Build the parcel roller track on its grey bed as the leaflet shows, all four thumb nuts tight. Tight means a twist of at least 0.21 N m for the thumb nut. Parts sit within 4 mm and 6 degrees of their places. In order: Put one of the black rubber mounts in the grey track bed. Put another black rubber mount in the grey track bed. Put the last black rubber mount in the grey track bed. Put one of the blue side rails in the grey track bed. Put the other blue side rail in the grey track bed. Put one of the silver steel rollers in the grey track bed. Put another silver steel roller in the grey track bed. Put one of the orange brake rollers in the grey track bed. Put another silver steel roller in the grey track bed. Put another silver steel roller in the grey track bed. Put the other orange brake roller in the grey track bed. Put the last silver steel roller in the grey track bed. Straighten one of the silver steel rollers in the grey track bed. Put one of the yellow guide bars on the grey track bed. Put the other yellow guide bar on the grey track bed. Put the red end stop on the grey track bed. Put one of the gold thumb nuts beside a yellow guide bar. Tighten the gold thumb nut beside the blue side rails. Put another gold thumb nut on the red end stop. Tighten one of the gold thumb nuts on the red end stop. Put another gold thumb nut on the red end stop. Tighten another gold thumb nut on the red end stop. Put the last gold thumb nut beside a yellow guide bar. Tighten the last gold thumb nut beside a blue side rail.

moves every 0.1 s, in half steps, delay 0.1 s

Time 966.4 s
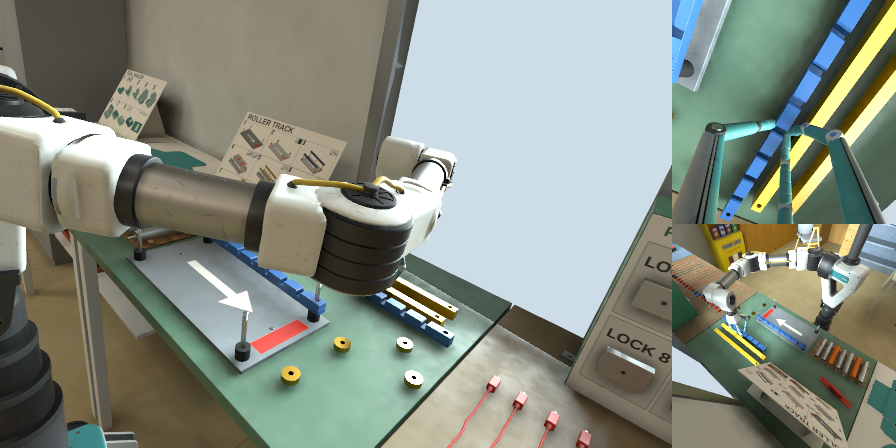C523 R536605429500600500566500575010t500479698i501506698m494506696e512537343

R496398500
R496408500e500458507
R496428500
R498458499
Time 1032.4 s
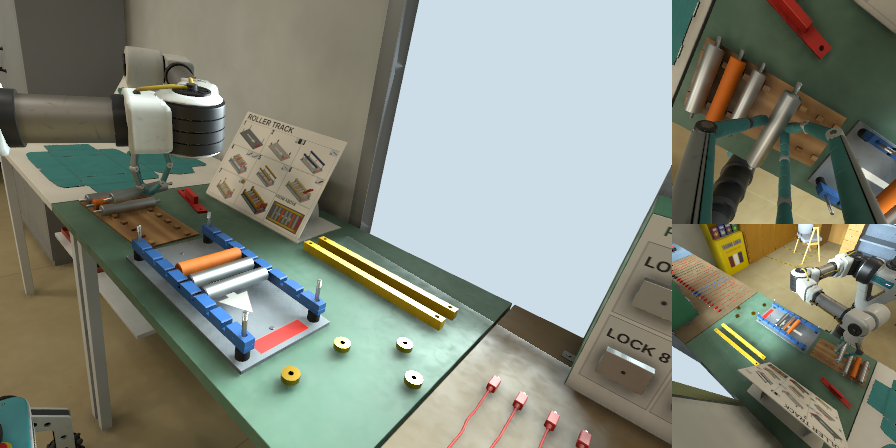C523 R398588475500600501578500438016t500467699i505503699m497503699e449528402

R587468417e545490394
R588476415497504501500e542498388
R589486414e535504388
R589492414498504499500e529506382
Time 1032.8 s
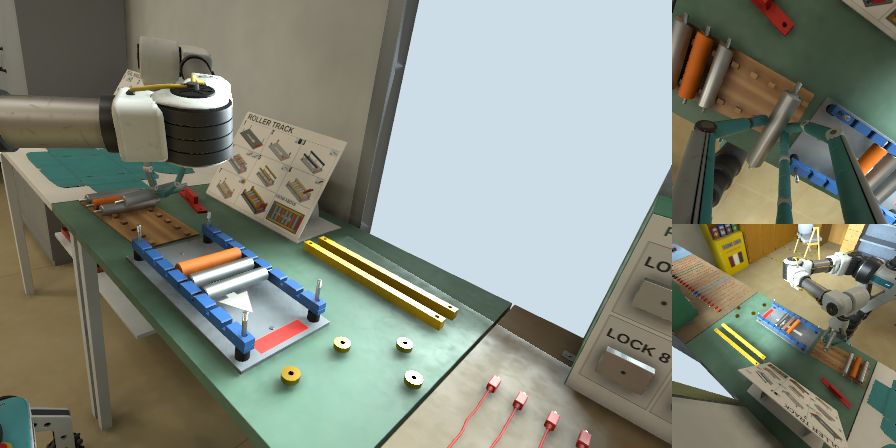C523 R414583459500600501577500437016t500467699i505503699m497503699e456526382

R589498414e522506378
R589504414498502499500
R588510415498502499500
R586518419498504499500
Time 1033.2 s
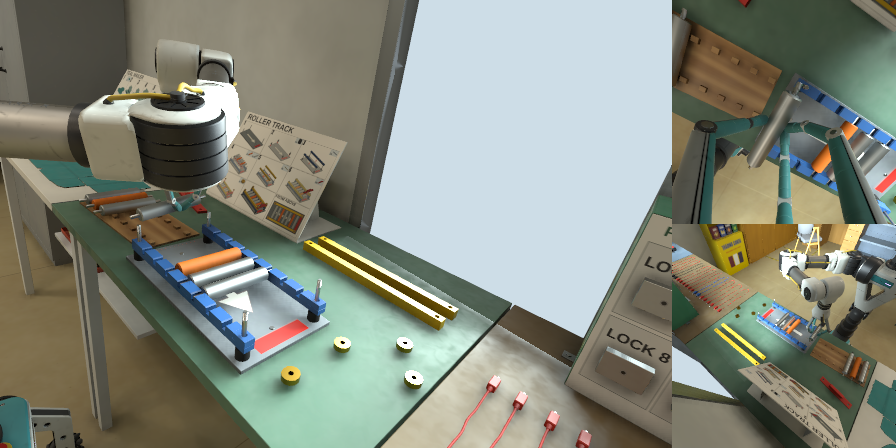C523 R430584443500600500576500435016t500467699i505503699m497503699e459528361

R579524424
R567530435
R547534453
R528532473500502500500
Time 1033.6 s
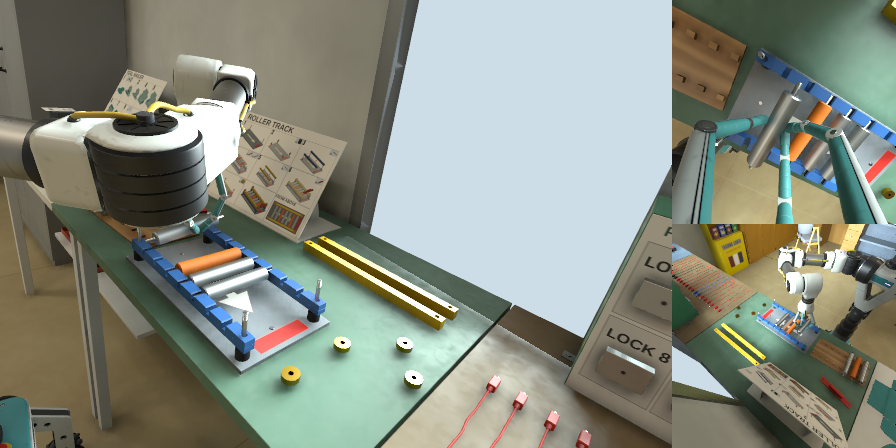C523 R443590431500600500575500434016t500467699i505503699m497503699e458531345

R510522487
hold
hold
hold
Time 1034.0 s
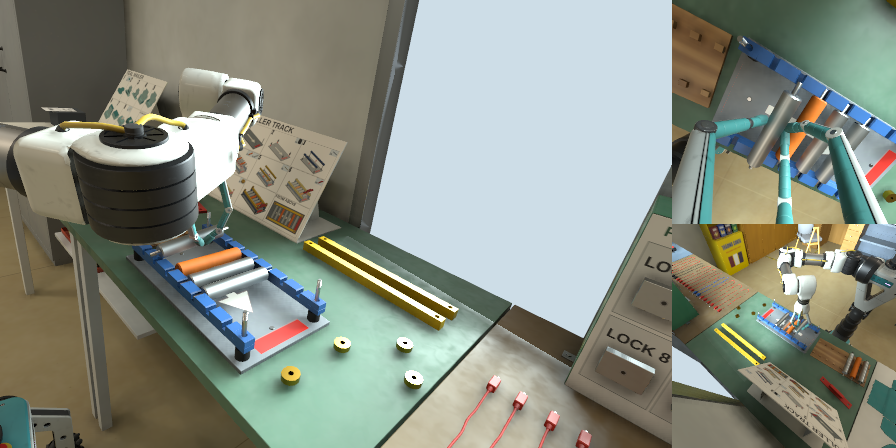C523 R445593429500600500575500434016t500467699i505503699m497503699e457533342

hold
R497496501
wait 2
R497500501496500502500
R499504502494502506500
R499512502494502506500
R499516502
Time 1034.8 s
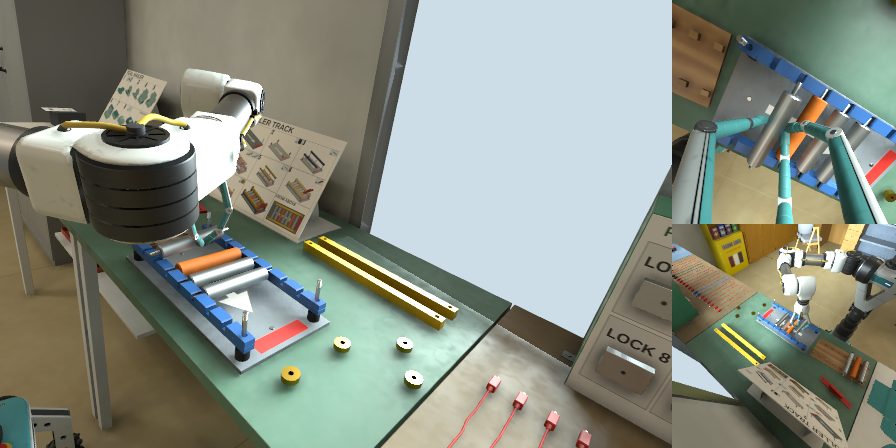C523 R445594429498600498574500433016t500467699i505503699m497503699e457533344

R497520498
R497522498
R496520500
R497518501
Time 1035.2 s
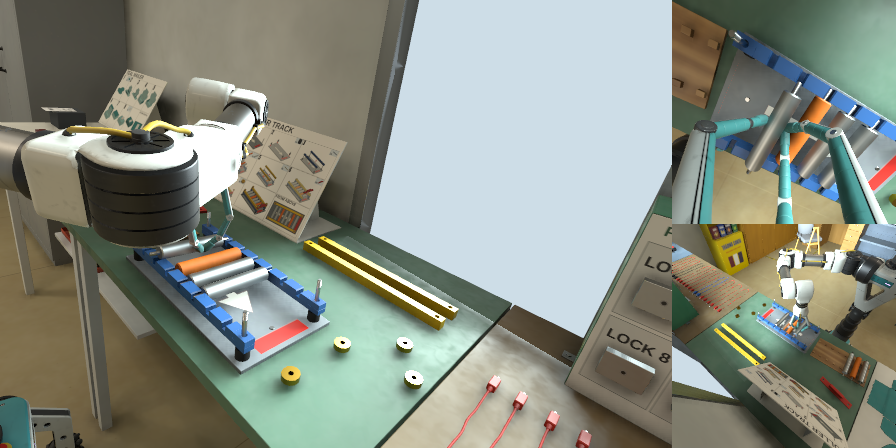C523 R445598429497600497574500433016t500467699i505503699m497503699e457535343

R497514501
R497514501i480488490
hold
hold
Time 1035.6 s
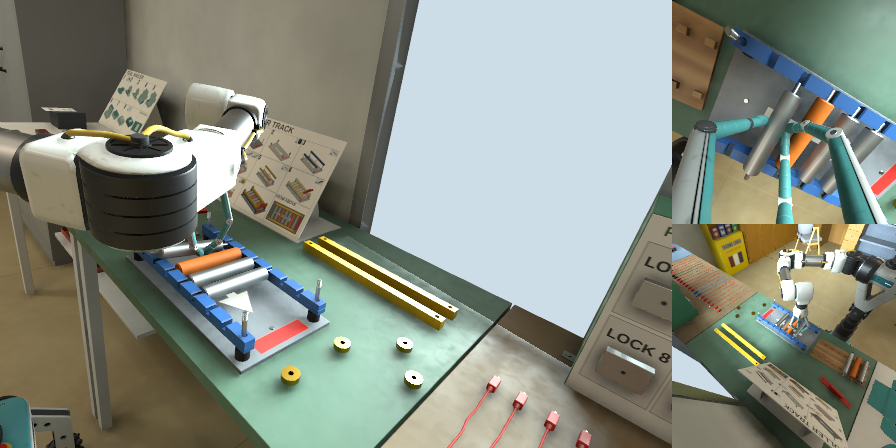C523 R445600429497600498574501433015t500468698i505503699m497502699e457536343

Ri479489490m521488489
Rt500510498i477492491m523490490
hold
hold
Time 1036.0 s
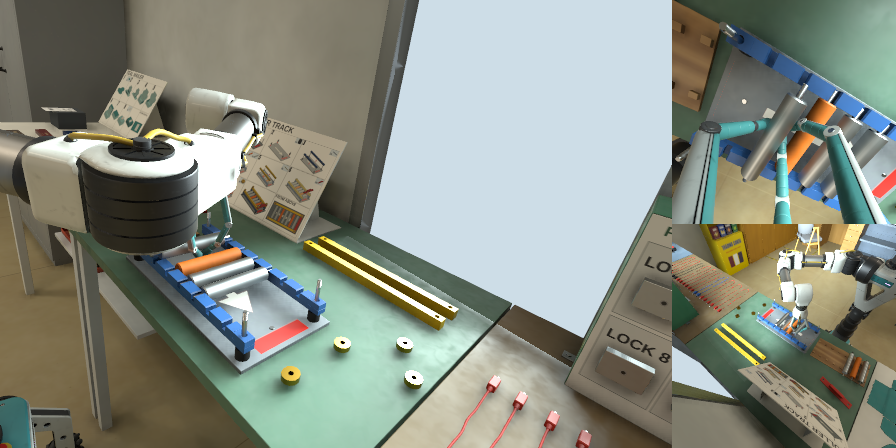C523 R445601429497600497574500433009t500477697i505498698m498497699e457536343

Rt500509498i476492490m524490489
Rt500510498
Rm525490488
Ri476491489
hold
Ri476492490m524491489
Rt500505499i487498494m513497493
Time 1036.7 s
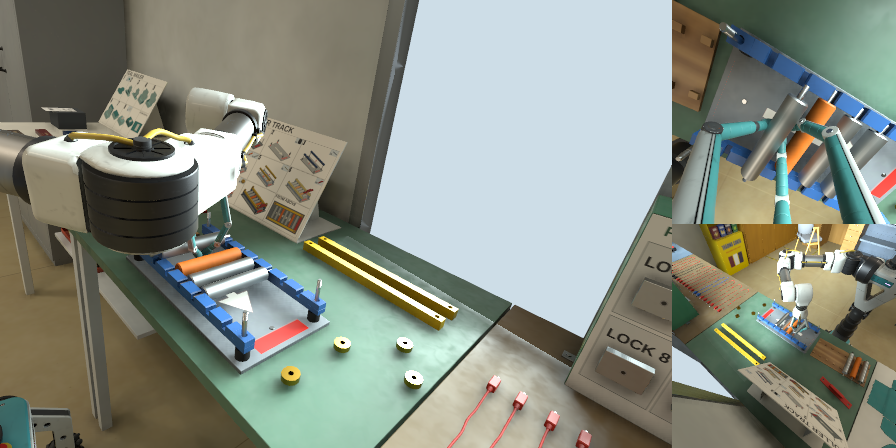C523 R445601429497600498574500433008t500478697i505497699m497497700e457536343

Rt500497501i506509499m492509498
R495496501t500492502i520517500m478517500
R493494503t500491502i521516501m478516501
R493492503t500494502i517510501
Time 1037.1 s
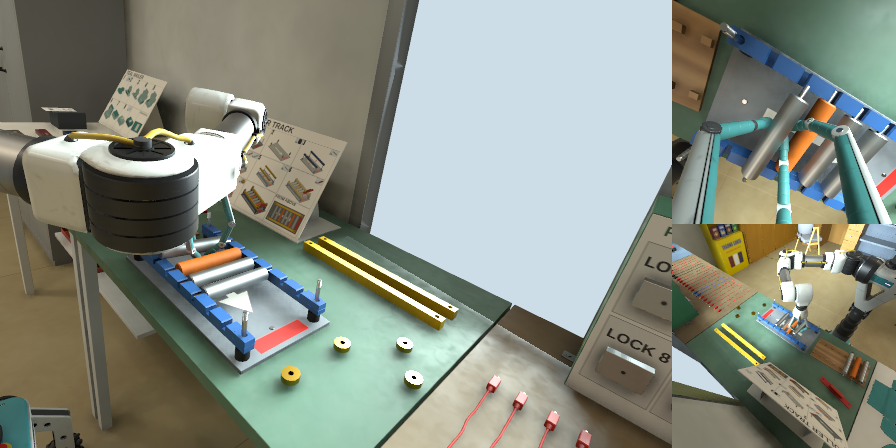C523 R445601429497600498574500433038t500471699i520512699m479512699e457536344

R496492502t500498500
R496490502m498501500
R496486502t500501500i503502501
R496484502
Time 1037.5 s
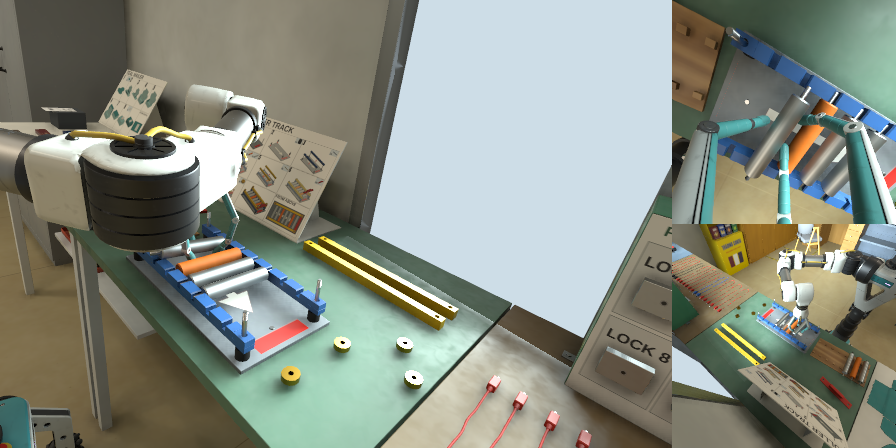C523 R444599430497600498574500433049t500469699i527516699m474515700e458536344

R496484500i499500500
R496488500
hold
R497496501
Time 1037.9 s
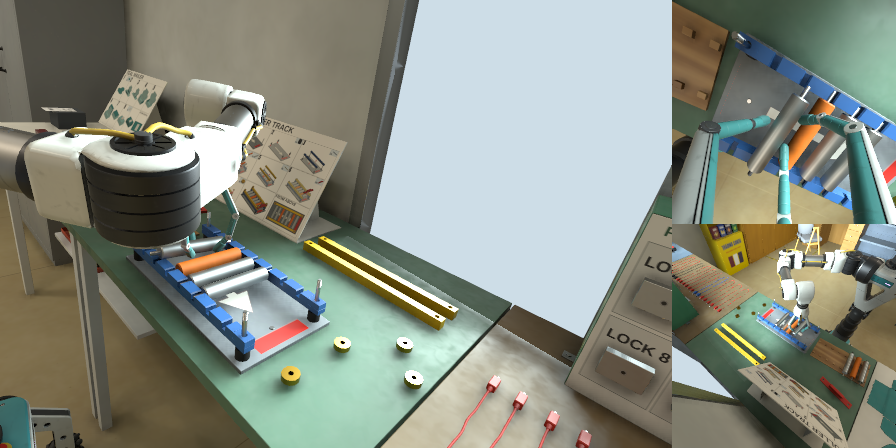C523 R444597430497600498574500433049t500469700i527516700m474515700e458535344

hold
hold
R497478501
R493462503t500497500i502501500m498501500
R482456515t500494500i505503500m494503500e502478515
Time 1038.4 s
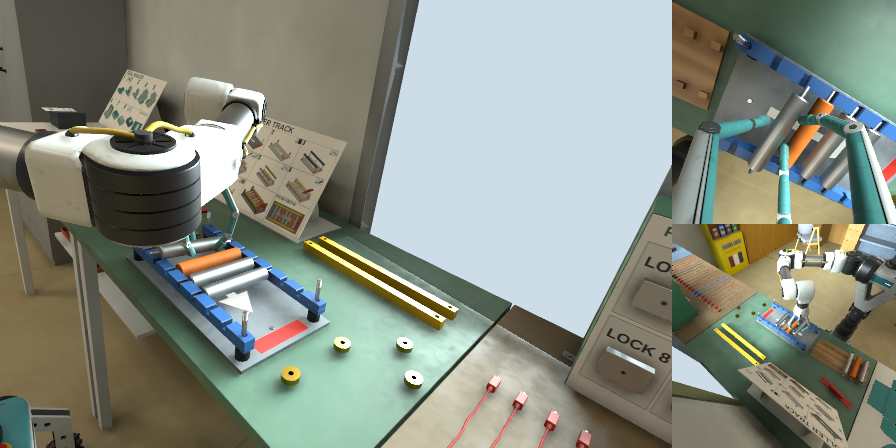C523 R444595430497600498574500433049t500469700i527516700m473515700e458534345

R464464529t500494500m495503500
R441474551501498498500
R421482569
R408488580501496498500
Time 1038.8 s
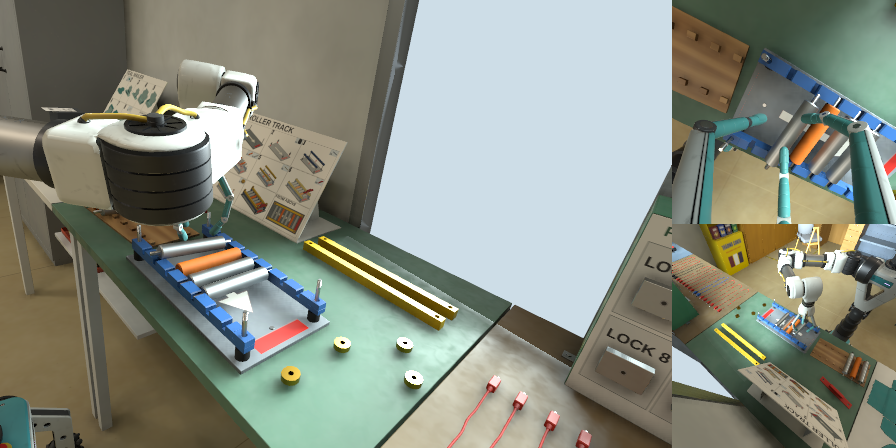C523 R436590438498600498575500434060t500463700i531518700m469518700e459531355

R402492586
R402494586501496498500
R402496586
R402498586503496499500e475494611
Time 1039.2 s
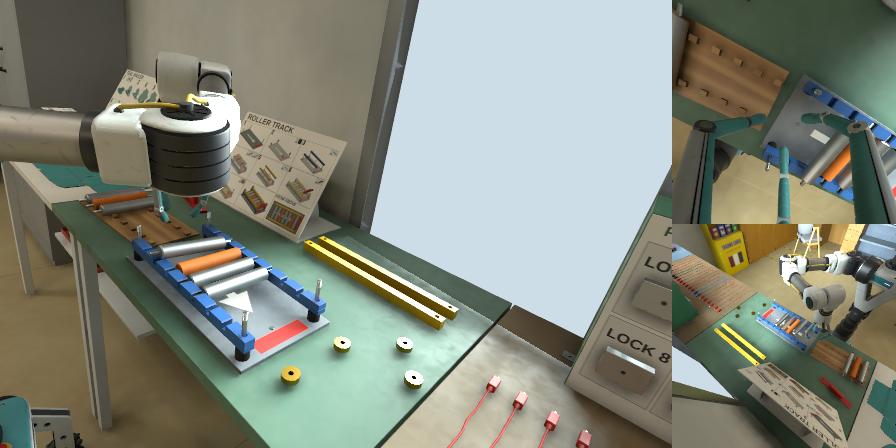C523 R419589454499600498576499435060t500463700i531519700m468518700e457530376

R402502586e470494608
R402502586503498499500e464496607
R401504583503498499500e455496606
R401506583503496499500
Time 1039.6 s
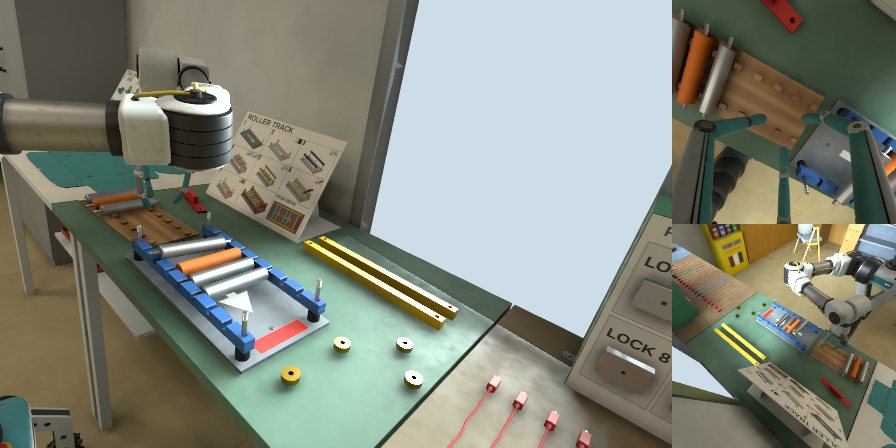C523 R402589469499600499577500436060t500463700i531519700m468518700e451529397

R403508584503496499500
R410512579
R421512569503498499500
R440514550
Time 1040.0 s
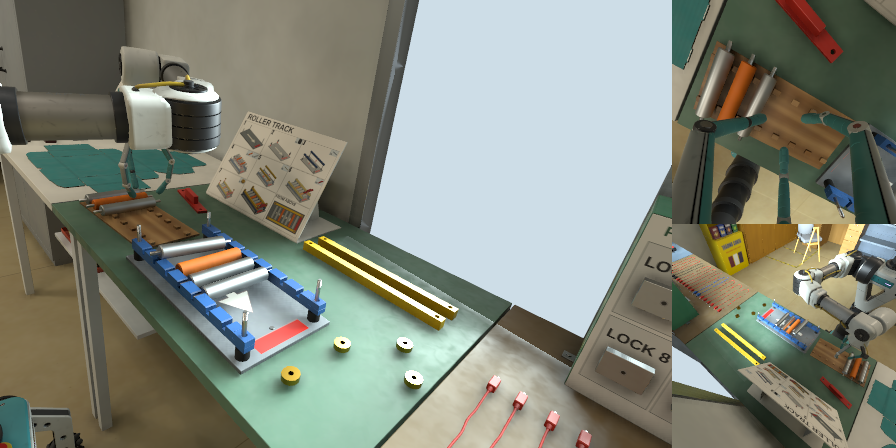C523 R387592484500600499578499438060t500463700i531519700m468518700e441529415

R459514534503498499500
R478510517
R489504507
hold
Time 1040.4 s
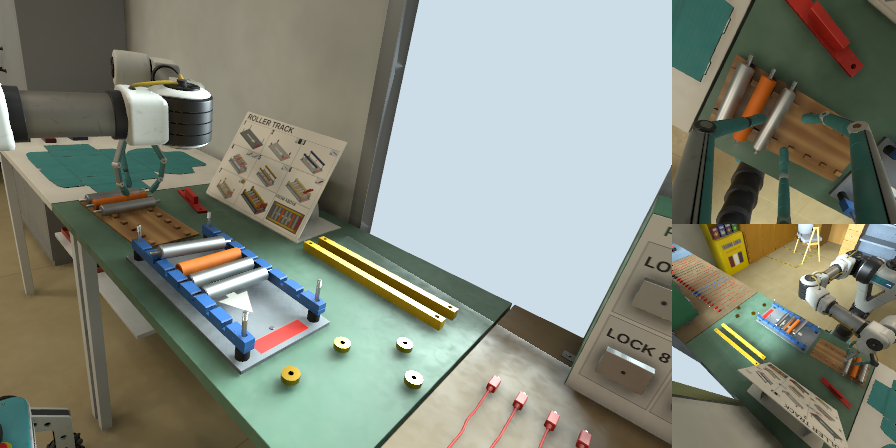C523 R382594489500600500579500439060t500463700i531519700m468518700e437529420

hold
hold
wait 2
R492514493
R488530486
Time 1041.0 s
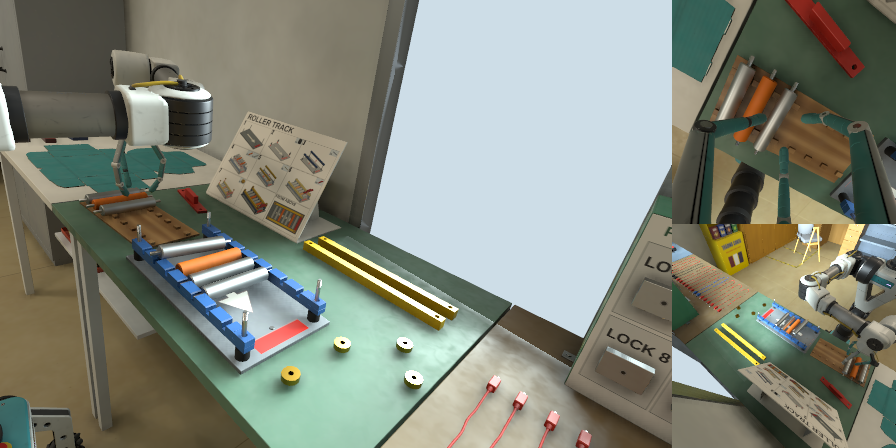C523 R382594489500600500579500439060t500463700i531519700m468518700e437530420

R488540486
R492538490
R493534496
R496530500
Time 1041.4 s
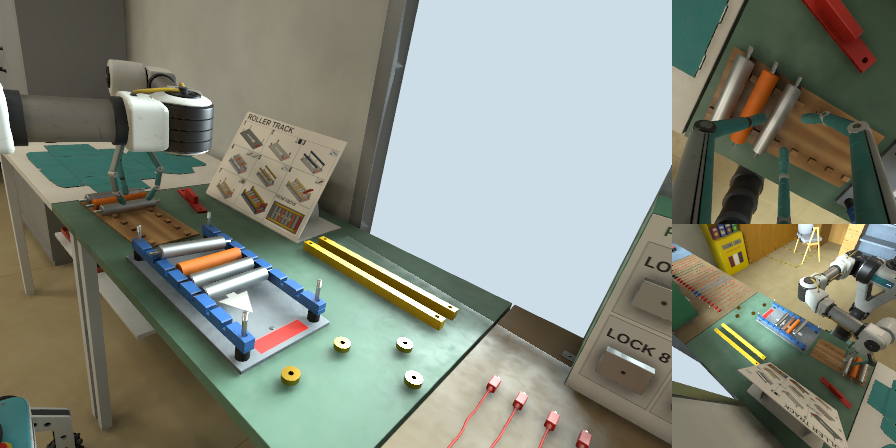C523 R380601487500600500579500439060t500463700i531519700m468518700e438534419

R497528501
R498526499
R498518499
hold
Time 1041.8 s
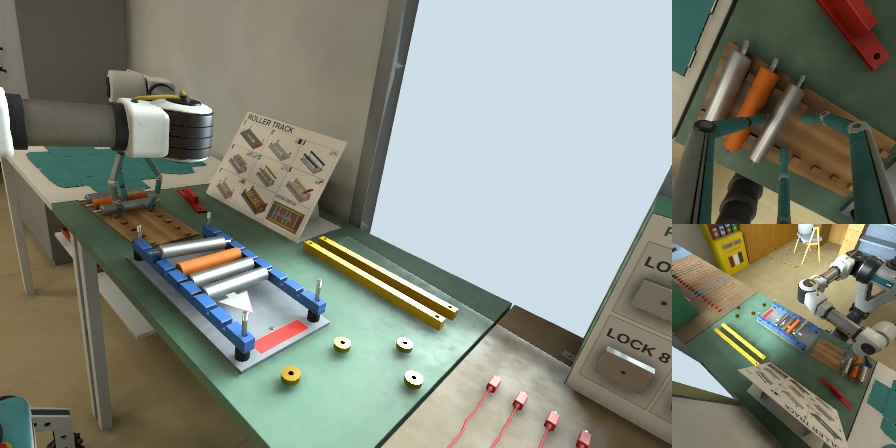C523 R380606486500600500579500439060t500463700i531519700m468518700e438536419

hold
Rt500503500i498498500m502499500
Rt500505500i496497500m504498500
Rt500505500i496497500
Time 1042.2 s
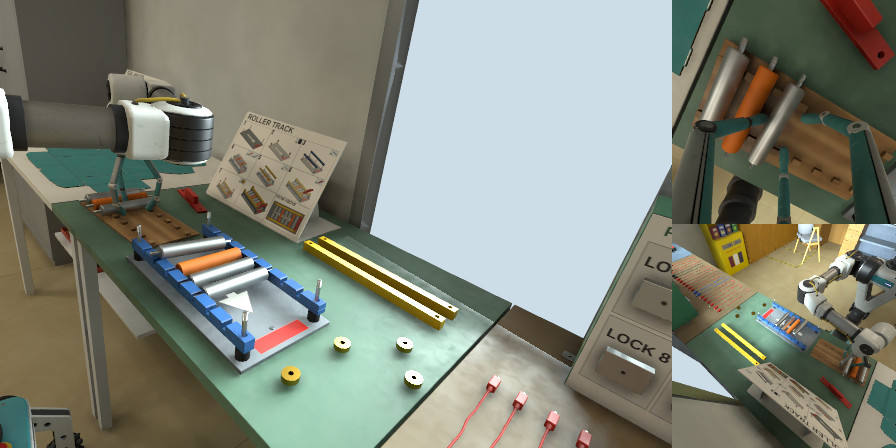C523 R380606487500600500579500439056t500466700i530517700m470517700e438536419

Rt500499500i496498500m504497500
Ri495498500m504497500
Ri495498500m504497500
Ri496497500m505498500
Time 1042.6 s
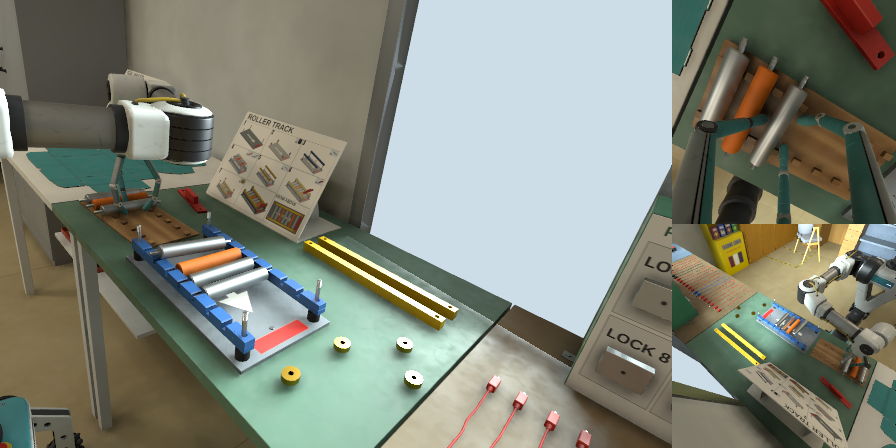C523 R380607487500600500579500439048t500465700i524514700m475514700e438536419

Ri496497500m505498500
Ri496497500m505498500
Ri496498500m504497500
Ri496498500m504497500
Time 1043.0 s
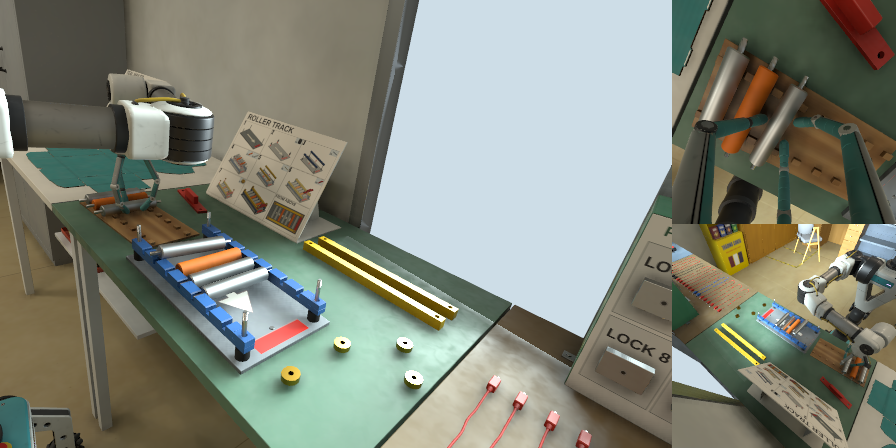C523 R380606487500600500579500439040t500465700i519511699m481511699e438536419

Ri496498500m504497500
Ri496498500m504498500
Ri496498500m504498500
Ri496498500m504498500
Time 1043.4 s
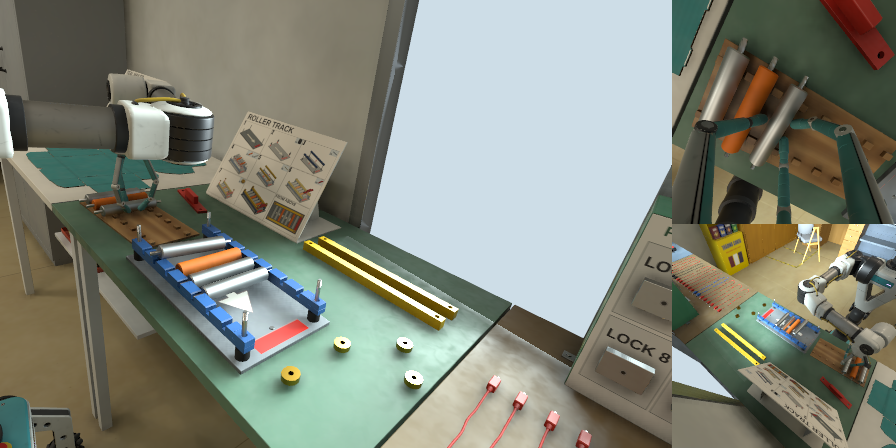C523 R380606487500600500579500439032t500465700i514508699m486508699e438536419

Ri496497500m504498500
Ri496497500m504497500
Ri496497500m504497500
Ri496498500m504497500
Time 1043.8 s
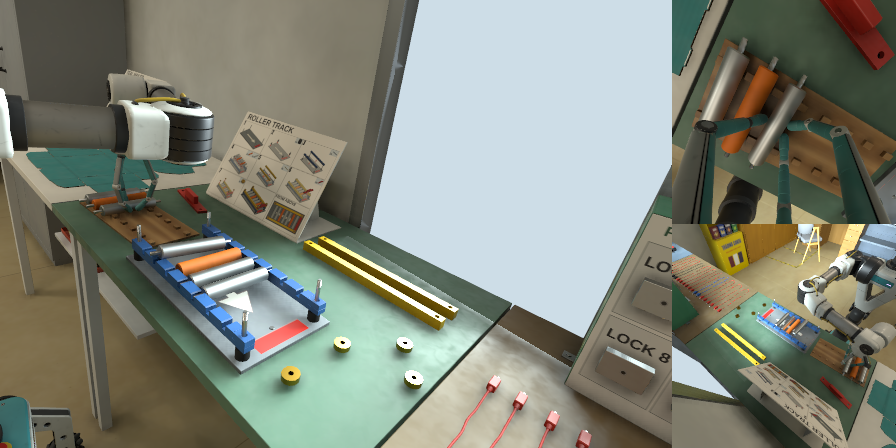C523 R380606487500600500579500439025t500464700i509505700m491505700e438536419

Ri495498500m505497500
Ri495497500m505497500
Ri495497500m505497500
Rt500505499i495497497m505497497
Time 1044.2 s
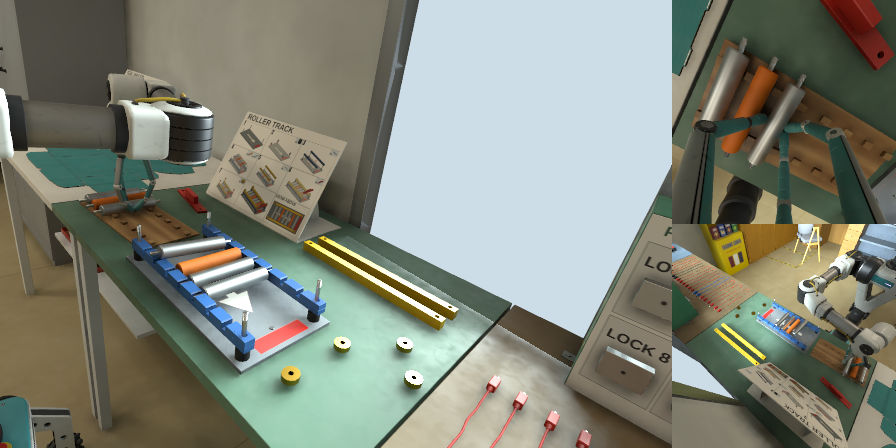C523 R380606486500600500579500439020t500464700i505504700m494503701e438536419

Rt500512497i488493493m512493493
Rt500518495i481489489m520488489
Ri481488490m520488490
R496494500
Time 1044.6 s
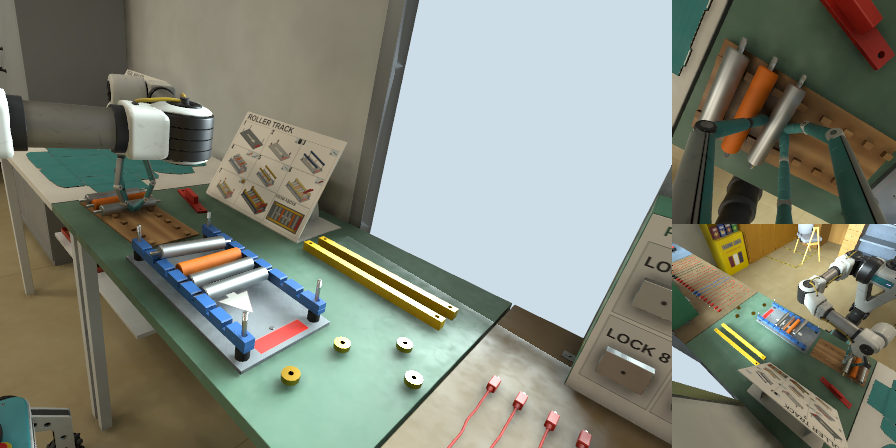C523 R380607487500600500579500439016t500467698i504503699m496503699e438536419

R496476500t500516497
R497456501
R502432497
R509418489
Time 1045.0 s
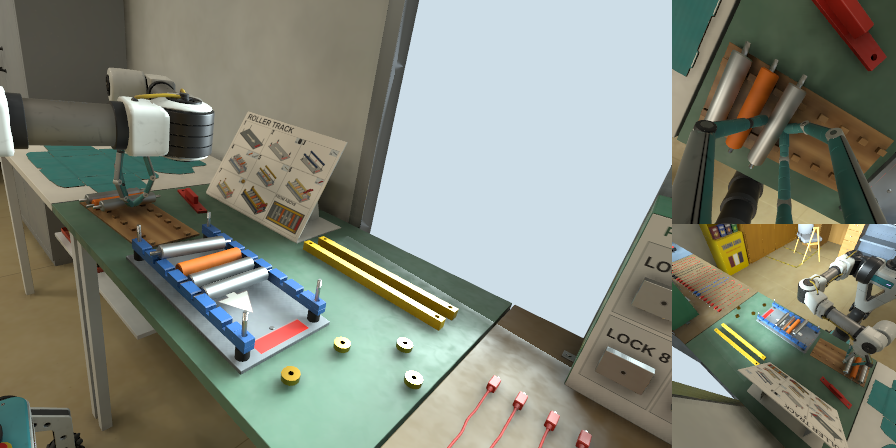C523 R380600486500600500579500439016t500467699i504503699m496503699e438533419

R530414474
R551420454500502500500
R571434436
R584446427
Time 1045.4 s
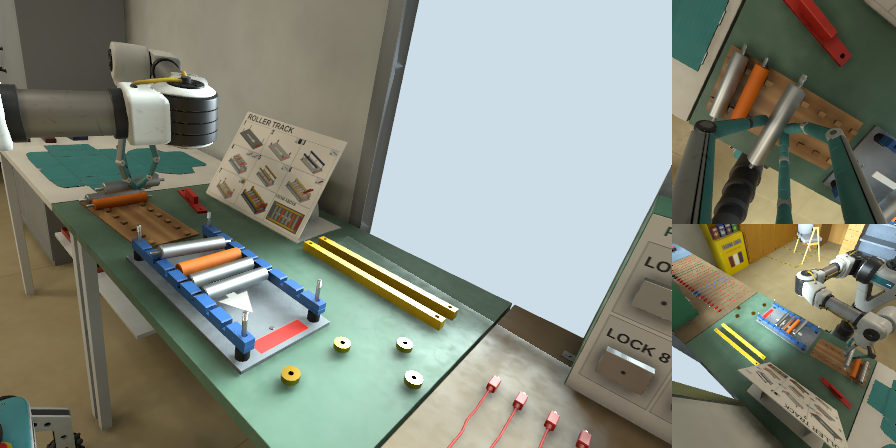C523 R388587479500600501578500438016t500467699i504503699m496503699e444526410

R590460421498502499500
R592470420498504499500
R593480419
R593484419497504501500
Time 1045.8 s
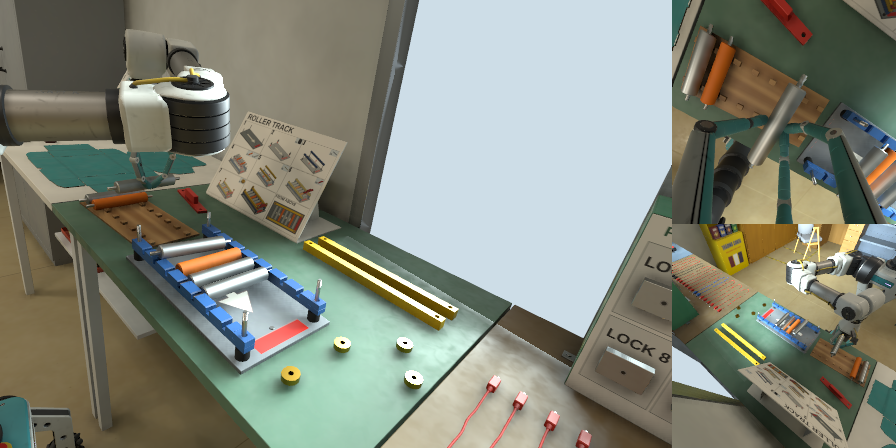C523 R405581465500600501577500437016t500467699i504503699m496503699e453525391

R593494419497504501500
R593502419
R593512419500502500500
R591520422500504500500
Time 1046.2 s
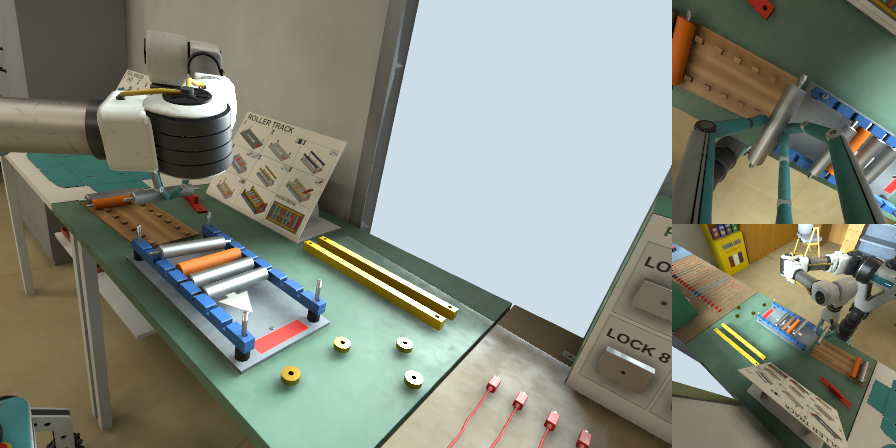C523 R422581450500600500576501435016t500467699i504503699m496503699e458527370

R582534430
R566546444498502499500
R543550463
R521544480e500516461
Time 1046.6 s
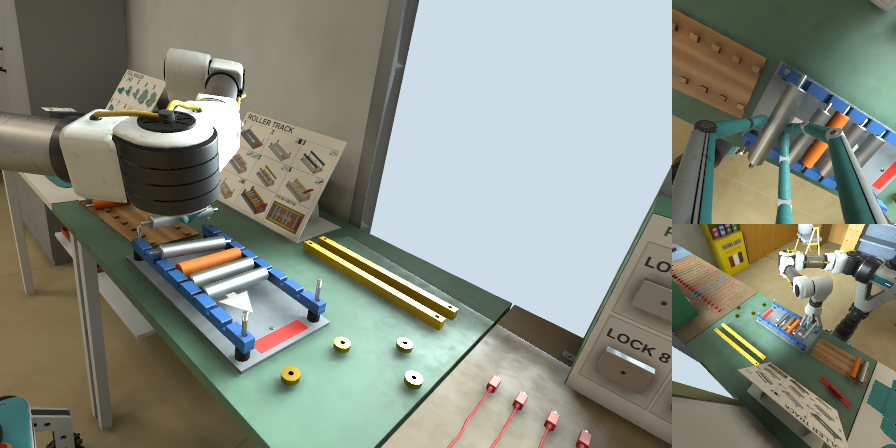C523 R435589438499600500575501434016t500467699i504503699m496503699e459532354

R507526492
R499510497
hold
hold
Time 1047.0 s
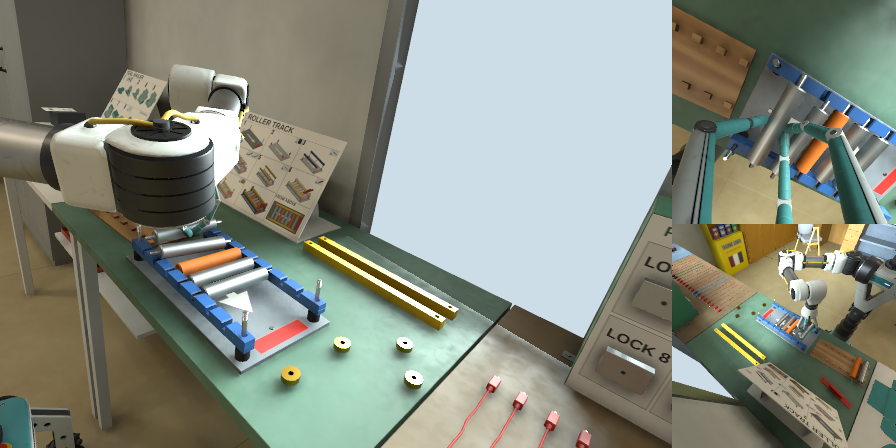C523 R436593437500600500575500434016t500467699i504503699m496503699e459533353

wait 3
R497500501499502502500
R497506501496502502500
R497512501
R497518501
